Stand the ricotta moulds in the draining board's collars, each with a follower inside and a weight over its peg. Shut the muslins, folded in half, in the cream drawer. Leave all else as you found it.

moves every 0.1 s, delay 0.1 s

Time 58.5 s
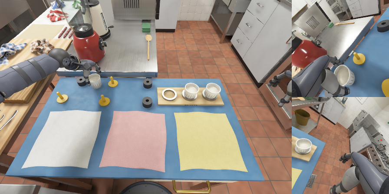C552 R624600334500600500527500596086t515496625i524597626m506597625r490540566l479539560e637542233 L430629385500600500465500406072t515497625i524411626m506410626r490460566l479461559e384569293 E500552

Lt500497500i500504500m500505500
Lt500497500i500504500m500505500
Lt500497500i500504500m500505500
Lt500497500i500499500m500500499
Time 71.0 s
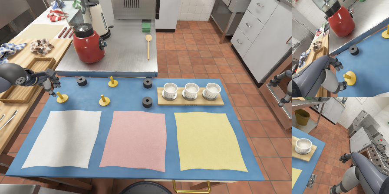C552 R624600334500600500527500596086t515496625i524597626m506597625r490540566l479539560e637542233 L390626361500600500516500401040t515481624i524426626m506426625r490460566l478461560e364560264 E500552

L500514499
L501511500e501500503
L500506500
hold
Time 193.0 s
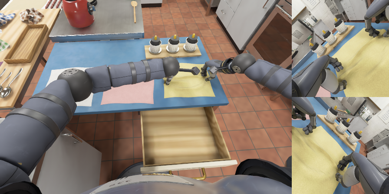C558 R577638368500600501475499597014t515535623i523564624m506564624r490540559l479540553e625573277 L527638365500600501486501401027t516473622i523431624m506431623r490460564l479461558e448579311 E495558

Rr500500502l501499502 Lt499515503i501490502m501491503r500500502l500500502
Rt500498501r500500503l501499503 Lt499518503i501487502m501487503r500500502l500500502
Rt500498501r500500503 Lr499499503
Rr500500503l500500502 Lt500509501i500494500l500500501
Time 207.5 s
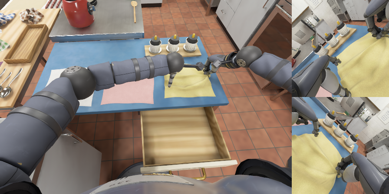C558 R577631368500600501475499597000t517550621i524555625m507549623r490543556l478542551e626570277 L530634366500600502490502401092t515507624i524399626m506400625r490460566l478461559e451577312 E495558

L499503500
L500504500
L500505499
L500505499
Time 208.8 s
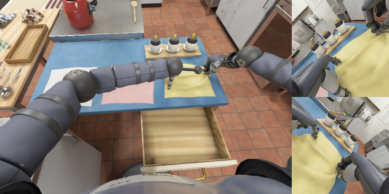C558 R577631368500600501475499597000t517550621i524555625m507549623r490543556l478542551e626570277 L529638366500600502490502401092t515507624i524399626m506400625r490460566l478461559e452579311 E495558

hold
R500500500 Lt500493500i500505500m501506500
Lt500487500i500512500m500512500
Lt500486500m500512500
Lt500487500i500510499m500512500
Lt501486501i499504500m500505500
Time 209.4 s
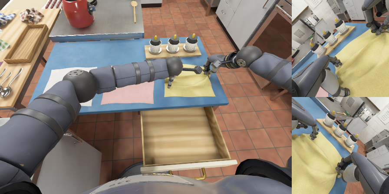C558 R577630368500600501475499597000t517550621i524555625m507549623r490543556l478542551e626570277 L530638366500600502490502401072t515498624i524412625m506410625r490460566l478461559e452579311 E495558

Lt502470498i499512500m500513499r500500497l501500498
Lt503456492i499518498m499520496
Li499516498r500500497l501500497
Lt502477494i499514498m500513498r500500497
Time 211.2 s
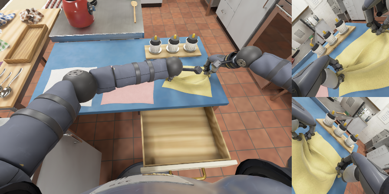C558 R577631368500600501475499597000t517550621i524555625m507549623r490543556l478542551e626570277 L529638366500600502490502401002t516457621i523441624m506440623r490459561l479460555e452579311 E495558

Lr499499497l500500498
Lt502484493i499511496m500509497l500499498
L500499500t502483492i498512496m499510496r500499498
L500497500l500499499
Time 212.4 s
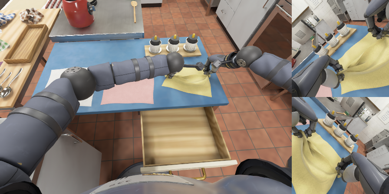C558 R577631368500600501475499597000t517550621i524555625m507549623r490543556l478542551e626570277 L529633366500600502490502401001t516457621i523441625m506443624r490457556l478458551e451577312 E495558

L499494501e499494502
hold
hold
hold
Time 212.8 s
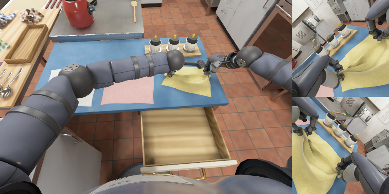C558 R577631368500600501475499597000t517550621i524555625m507549623r490543556l478542551e626570277 L529631366500600502490502401001t516457621i523441625m506443624r490457556l478458551e451576312 E495558

R500499500 L500499499
R500494500 L500494499
R500488499 L500488499
R500483499 L499483498
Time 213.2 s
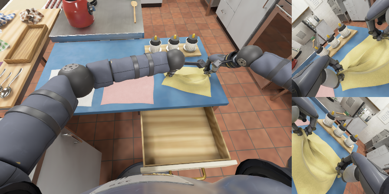C558 R577629368499600501475499597000t517550621i524555625m507549623r490543556l478542551e626570277 L529629366500600502490502401001t516457621i523441625m506443624r490457556l478458551e450575312 E495558

R500480498501500500500 L499480497500501500500
R500479498 L499479496
R501479497 L499479495500501500500
R500479495 L499480493
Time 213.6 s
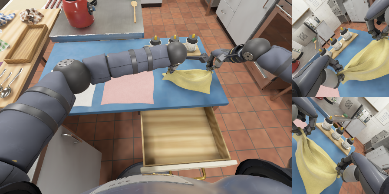C558 R578621368499600502475498597000t517550621i524555625m507549623r490543556l478542551e628567276 L529621365500600502489502401001t516457621i523441625m506443624r490457556l478458551e449572313 E495558

R501481492 L499481491500501500500e494490503
R501483489 L499483489e495490503
R501485487 L499484487
R501487487 L499487487500501500500
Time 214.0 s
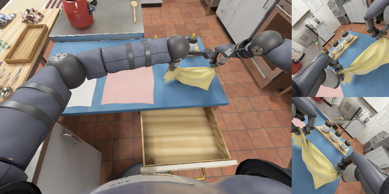C558 R578613364500600502475498597000t517550621i524555625m507549623r490543556l478542551e629564273 L529613361500600502488502401001t516457621i523441625m506443624r490457556l478458551e447568315 E495558

R501490488 L499490488e495488503
R501493491 L499492491e497486503
R500495493 L500494493e498489502
R500497495 L500497495499500500500e499494501
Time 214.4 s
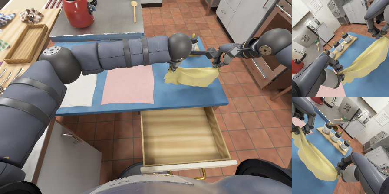C558 R578609359500600502475498597000t517550621i524555625m507549623r490543556l478542551e631561270 L528609356500600502487502401001t516457621i523441625m506443624r490457556l478458551e445564316 E495558

hold
hold
hold
hold
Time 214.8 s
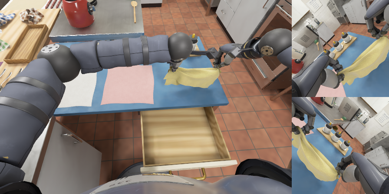C558 R578609358499600502475498597000t517550621i524555625m507549623r490543556l478542551e632560269 L528609355500600502487502401001t516457621i523441625m506443624r490457556l478458551e445563316 E495558

hold
hold
hold
hold
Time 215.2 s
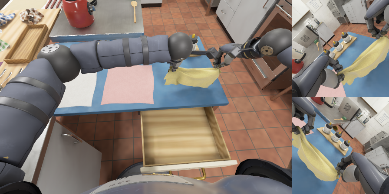C558 R578609358499600502475498597000t517550621i524555625m507549623r490543556l478542551e632560269 L528609355500600502487502401001t516457621i523441625m506443624r490457556l478458551e445563316 E495558

hold
hold
hold
hold
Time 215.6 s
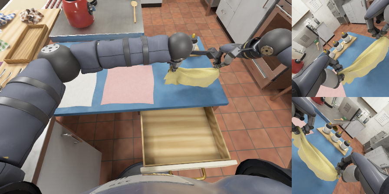C558 R578609358499600502475498597000t517550621i524555625m507549623r490543556l478542551e632560269 L528609355500600502487502401001t516457621i523441625m506443624r490457556l478458551e445563316 E495558

hold
hold
hold
hold
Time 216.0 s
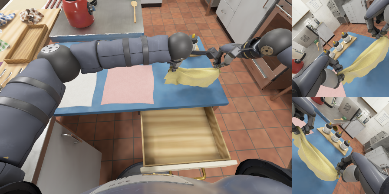C558 R578609358499600502475498597000t517550621i524555625m507549623r490543556l478542551e632560269 L528609355500600502487502401001t516457621i523441625m506443624r490457556l478458551e445563316 E495558

hold
hold
hold
hold
R500498494 L500498494
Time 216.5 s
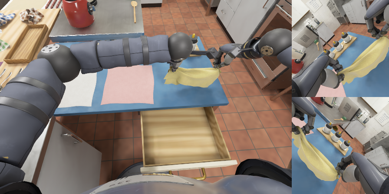C558 R578609358499600502475498597000t517550621i524555625m507549623r490543556l478542551e632560269 L528609355500600502487502401001t516457621i523441625m506443624r490457556l478458551e445563316 E495558

R500497488 L500497488
R500496482 L500496482
R500495479 L500496479
R501496478 L499496478
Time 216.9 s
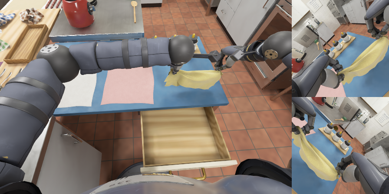C558 R578608353500600502475498597000t517550621i524555625m507549623r490543556l478542551e633557265 L529608350500600502487502401001t516457621i523441625m506443624r490457556l478458551e444563316 E495558

R501497479 L499497478
R500500482 L500499480
R500504486 L500502483e500500500
R500511494 L500510492e500501500
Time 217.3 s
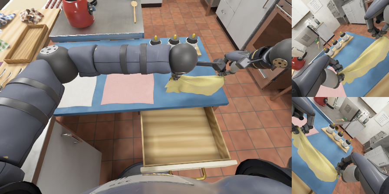C558 R578607345499600502475498597000t517550621i524555625m507549623r490543556l478542551e635552258 L528607341500600502487502401001t516457621i523441625m506443624r490457556l478458551e443563316 E495558

R499517502 L500517502
R498520508 L499520508
R499520511 L499519510
R499518512 L498518512
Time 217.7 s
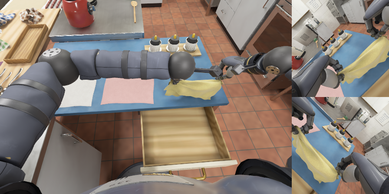C558 R578614346499600502475498597000t517550621i524555625m507549623r490543556l478542551e635553259 L528613342500600501487501401001t516457621i523441625m506443624r490457556l478458551e443565315 E495558

R499515514 L498517513
R499514515 L498515515
R499514516 L499514517
R498513517 L499513517
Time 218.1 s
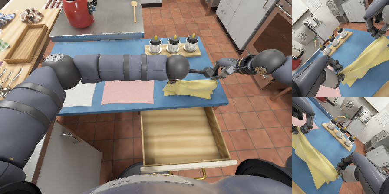C558 R578621353499600502475498597000t517550621i524555625m507549623r490543556l478542551e633560265 L528621349500600501487501401001t516457621i523441625m506443624r490457556l478458551e443569315 E495558

R498512518 L498512517
R499511518 L498512517
R499511518e493509514 L498512518
R498511518 L498512518
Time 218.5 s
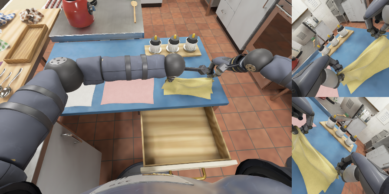C558 R577626359499600501475498597000t517550621i524555625m507549623r490543556l478542551e631565270 L527626355500600501487501401001t516457621i523441625m506443624r490457556l478458551e444571314 E495558

R498511518 L498511518
R498511518 L498511518e505501500
R498510518 L499510519e504500499
R498510518 L499509519e506501499
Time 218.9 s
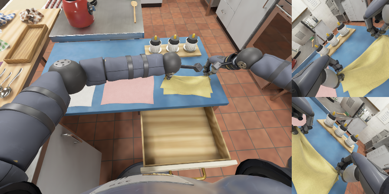C558 R577631368499600501475498597000t517550621i524555625m507549623r490543556l478542551e626570277 L527631364500600501487501401001t516457621i523441625m506443624r490457556l478458551e446573314 E495558

R499509518 L498509518
R499508516 L498509516
R499507514 L499507514
R499505511 L499505511
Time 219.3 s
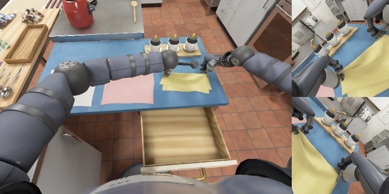C558 R576635375499600501475498597000t517550621i524555625m507549623r490543556l478542551e623573281 L526635371500600501487501401001t516457621i523441625m506443624r490457556l478458551e449573313 E495558

R499503509 L498504509
R499501505 L499502505
hold
R500500500
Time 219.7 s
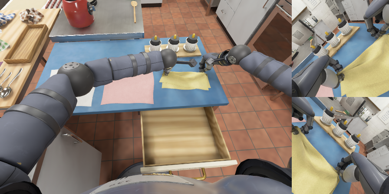C558 R576636378499600502475498597000t517550621i524555625m507549623r490543556l478542551e621575284 L526636374500600501487501401001t516457621i523441625m506443624r490457556l478458551e450574313 E495558

hold
Lt502481492
Lt501491496i500506498m500502498r500501502l500501501
Lt499511502i501492501m500489501r500503504l501501502
Lt498526503i501482501m500481502r500502508l501502507
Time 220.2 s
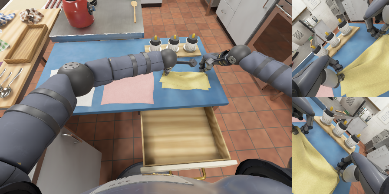C558 R576636378499600502475498597000t517550621i524555625m507549623r490543556l478542551e621575284 L526636374500600502487502401001t517457622i523441625m506442624r490457557l478458551e450574313 E495558

Lt498529503i500481501m500481502r500501507l500502505
Lt499518501
Lt500506500m500496500r500500502l500500502
hold
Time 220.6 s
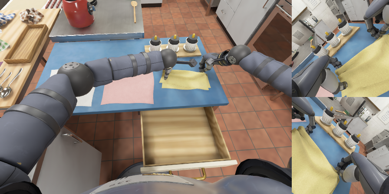C558 R576636378499600502475498597000t517550621i524555625m507549623r490543556l478542551e621575284 L526636374500600502487502401047t515484625i524422626m506422626r490460565l478461557e450574313 E495558

Lr500500501
Li500501500l501500501
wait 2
L500494500500501500500
L500487499500502500500
L500482499500503500500
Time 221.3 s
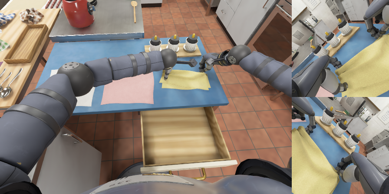C558 R576636378499600502475498597000t517550621i524555625m507549623r490543556l478542551e621575284 L526635374500600501486502401048t515485625i523422626m506421626r490460566l479461559e450574313 E495558

L500483497500506500500
L499487496500510500500
L500493495500513500500e486493502
L499497494500515500500
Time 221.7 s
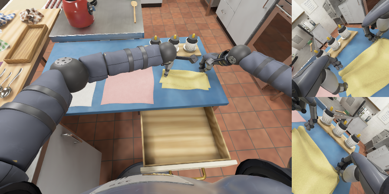C558 R576636378499600502475498597000t517550621i524555625m507549623r490543556l478542551e621575284 L526629373500600502478502403048t515485625i524422626m506421626r490460566l479461559e446571314 E495558

L499497494500516500500
L499497494500516500500
L500498494500516499500
L499499495500516499500
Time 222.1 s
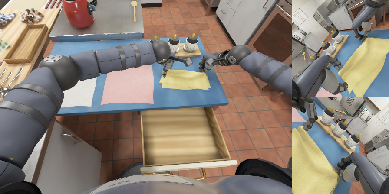C558 R576636378499600502475498597000t517550621i524555625m507549623r490543556l478542551e621575284 L526627370500600502456502410048t515485625i524422626m506421626r490460566l479461559e441569315 E495558

L500499495500516500500
L499499495500516500500
L500499494500516500500
L499499494500516500500
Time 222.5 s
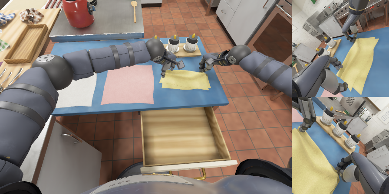C558 R576636378499600502475498597000t517550621i524555625m507549623r490543556l478542551e621575284 L526627368501600502436502423048t515485625i524422626m506421626r490460566l479461559e437569314 E495558

L499499494499516500500e494496500
L499500494499516500500
L499500494500516500500
L499500493500516500500
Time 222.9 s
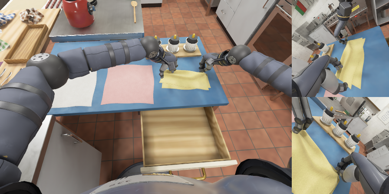C558 R576636378499600502475498597000t517550621i524555625m507549623r490543556l478542551e621575284 L525627365501600501420502440048t515485625i524422626m506421626r490460566l479461559e434568314 E495558

L499500493500516500500
L499500493500516500500
L499500493500516500500
L500501493500516500500
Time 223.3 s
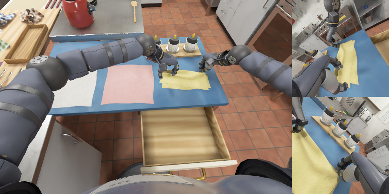C558 R576636378499600502475498597000t517550621i524555625m507549623r490543556l478542551e621575284 L525627362501600501408502461048t515485625i524422626m506421626r490460566l479461559e434570314 E495558

L500502492500515500500
L500503492500514500500
L499504492500513500500
L499504493500512500500
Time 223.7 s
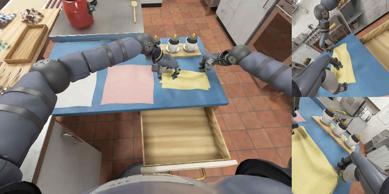C558 R576636378499600502475498597000t517550621i524555625m507549623r490543556l478542551e621575284 L525628359502600501402502482048t515485625i524422626m506421626r490460566l479461559e434572313 E495558

L500504494500511500500
L500506494500510501500
L500507494500508500500
L499509497500505500500e503502500
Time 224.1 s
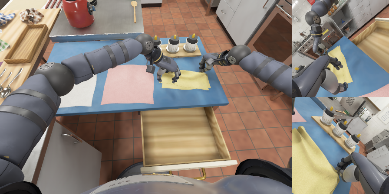C558 R576636378499600502475498597000t517550621i524555625m507549623r490543556l478542551e621575284 L525630356501600500400501499048t515485625i524422626m506421626r490460566l479461559e436575313 E495558

L499512498499503500500
L500512499
L500511499500501500500
hold
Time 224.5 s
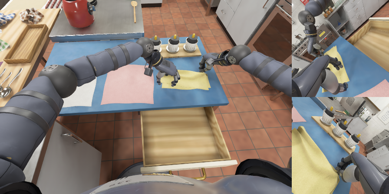C558 R576636378499600502475498597000t517550621i524555625m507549623r490543556l478542551e621575284 L524634355501600499400501504048t515485625i524422626m506421626r490460566l479461559e438577312 E495558

L500502500
hold
hold
L500503500
L500506499
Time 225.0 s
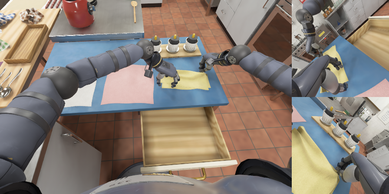C558 R576636378499600502475498597000t517550621i524555625m507549623r490543556l478542551e621575284 L525636355501600500400501505048t515485625i524422626m506421626r490460566l479461559e438577312 E495558

L500508499
L500507499
hold
hold
